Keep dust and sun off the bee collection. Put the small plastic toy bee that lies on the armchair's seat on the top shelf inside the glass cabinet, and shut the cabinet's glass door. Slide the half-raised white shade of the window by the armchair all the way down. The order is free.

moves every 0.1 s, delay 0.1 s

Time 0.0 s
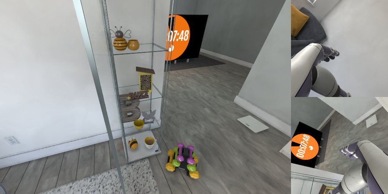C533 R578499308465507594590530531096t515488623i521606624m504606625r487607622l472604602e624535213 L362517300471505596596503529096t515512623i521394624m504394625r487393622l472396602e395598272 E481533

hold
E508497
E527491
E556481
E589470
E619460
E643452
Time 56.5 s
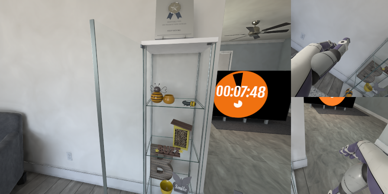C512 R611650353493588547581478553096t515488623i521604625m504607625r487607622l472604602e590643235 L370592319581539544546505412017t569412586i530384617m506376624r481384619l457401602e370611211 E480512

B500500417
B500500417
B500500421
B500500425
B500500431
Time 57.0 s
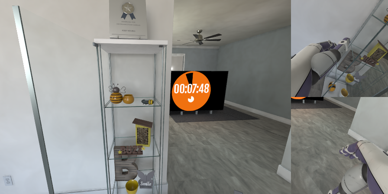C512 R610651353493588547581478554096t515488623i521604625m504607625r487607622l472604602e590643236 L370592319581539544546505411017t569412586i530384617m506376624r481384619l457401602e370611210 E480512

B500500439
B500500447
B500500458
L499500499500500500500 B500500467
B500500479
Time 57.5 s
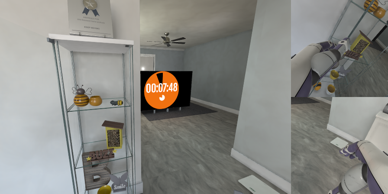C512 R610651353493588547581478554096t515488623i521604625m504607625r487607622l472604602e589643238 L370592319581539544546505412017t569412586i530384617m506376624r481384619l457401602e370611207 E480512

B500500490
hold
hold
hold
hold
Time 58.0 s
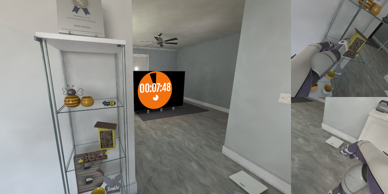C512 R610651353493588547581478553096t515488623i521604625m504607625r487607622l472604602e589644238 L370592319581539544546505411017t569412586i530384617m506376624r481384619l457401602e370611207 E480512

hold
L511500502
L522500504
L532500506
L533500507
L533500507
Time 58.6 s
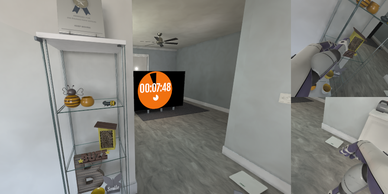C512 R610651353493588547582478553096t515488623i521604625m504607625r487607622l472604602e589644238 L378592320581539544546505411017t569412586i530384617m506376624r481384619l457401602e371612206 E480512

L532500507
L533500507
L534500508
L540500510
L547500513
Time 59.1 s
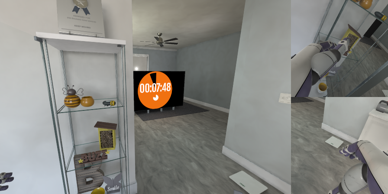C512 R610651353493588547582478553096t515488623i521604625m504607625r487607622l472604602e589644238 L392592323581539544546505412017t569412586i530384617m506376624r481384619l457401602e371613206 E480512

L555500517t501502502
L556500522
L553500526499502500500i502503502
L550500529
L546500533
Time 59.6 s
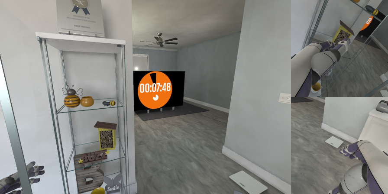C512 R610651353493588547582478553096t515488623i521604625m504607625r487607622l472604602e589644238 L417592332581539544546504411018t569413587i530383617m506376624r481384619l457401602e374617221 E480512

L544500536
L541500540
L538500542500501500500
L533500545
L530500547
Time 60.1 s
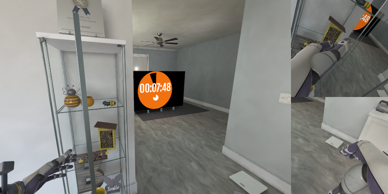C512 R610650353493588547582478553096t515488623i521604625m504607625r487607622l472604602e589644238 L437592350581539543545504411018t569413587i531385618m505376624r481384619l457401602e386622245 E480512

L525500548501501501500i499499499
L522500548
L516500547
L513500544500500500500
L508500542
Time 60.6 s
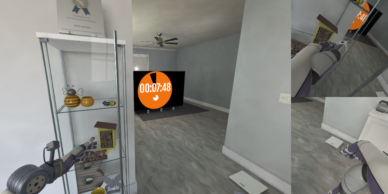C512 R610651353493588547582478553096t515488623i521604625m504607625r487607622l472604602e589644238 L447592370582540542544505410018t569413587i530384617m505376624r481384619l457401602e395620261 E480512

L506500540
L503500538
L502500535500500500500
L500500532
L499500529
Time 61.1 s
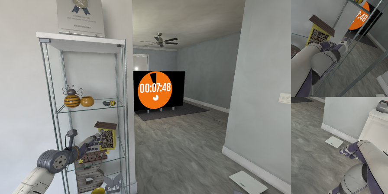C512 R610651353493588547582478553096t515488623i521604625m504607625r487607622l472604602e589644238 L450592388582539541543505410018t569413587i530384617m505377624r481384619l457401602e404613274 E480512

L497500526
L497500524
L496500522
L496500521
L496500519
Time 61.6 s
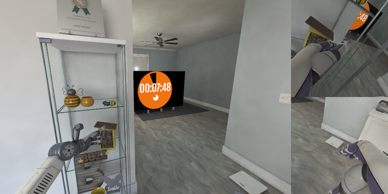C512 R610651353493588547582478553096t515488623i521604625m504607625r487607622l472604602e589644238 L449592400582539541543505410017t569413587i530384617m505377624r481384619l457401602e409606282 E480512

L496500517500500500500
L496500516m500498499
L495500515
L495500515
L495500514
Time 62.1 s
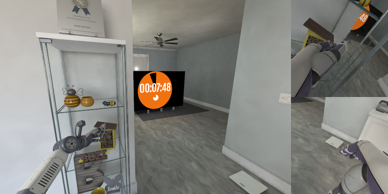C512 R610651353493588547582478553096t515488623i521604625m504607625r487607622l472604602e589644238 L448592408582539541543505410018t569413587i530384617m506377624r481384619l457401602e414599287 E480512

Lm500500501
L499500504m500501501
Lm500498499
hold
Lm500496498
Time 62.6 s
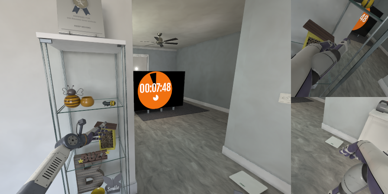C512 R610650353493588547582478553096t515488623i521604625m504607625r487607622l472604602e589644238 L446592412582539541543505410016t569413587i530384617m505379625r481384619l457401602e417595290 E480512

L501500492i503482489m500478487r498480487l496485491
L502500476i504472478m501460467r497474481l495479485
L502501459i503478482m501461464r497478483l496484487e468535470
L502501445i502488487m500469465r498486486l497489488
L504502438m500482470
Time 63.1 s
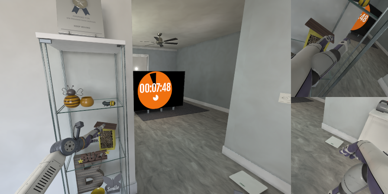C512 R610651353493588547581478553096t515488623i521604625m504607625r487607622l472604602e589644238 L447592402582540542544505410048t569413587i534357597m506341595r477357600l452381588e411602284 E480512

L507501434m500501501
L508499439i500499499m500507512r500499498
L506499450m500508514
L504501467
L501502483m500501501
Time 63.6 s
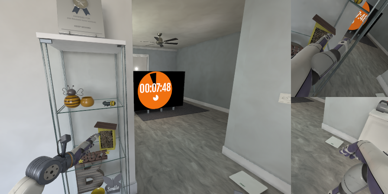C512 R610651353493588548581478553096t515488623i521604625m504607625r487607622l472604602e589644238 L449592375582539542544505410050t569413587i535354593m506342597r477355597l451376582e398619265 E480512

L501501495
hold
hold
hold
hold
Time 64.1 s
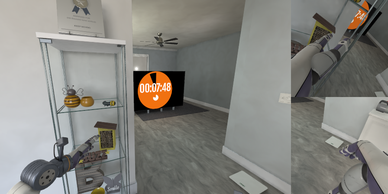C512 R610651353493588547581478553096t515488623i521604625m504607625r487607622l472604602e589644238 L450593373582539541543505410049t569413587i535354593m506343598r477355597l451376582e397619264 E480512

hold
hold
hold
hold
hold
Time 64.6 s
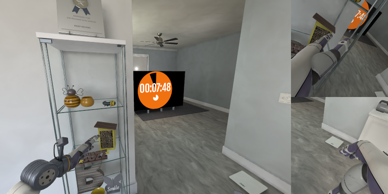C512 R610651353493588547582478553096t515488623i521604625m504607625r487607622l472604602e589644238 L450593373582539541543505410049t569413587i535354593m506343598r477355597l451376582e397619264 E480512

done
